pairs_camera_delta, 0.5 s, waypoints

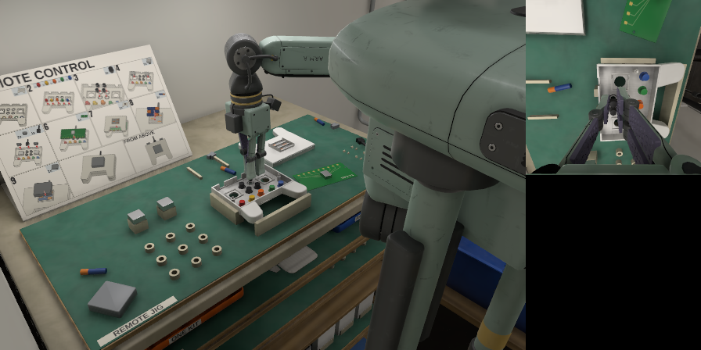R -24 -16 919, 6 87 49, 66 34 -68, 11. Base. Camera 551, -1 -85 -53

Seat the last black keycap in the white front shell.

position x=-1 y=+5 z=+3 grip=-3 | base forward=+0 left=+0 turn_left=+0.0
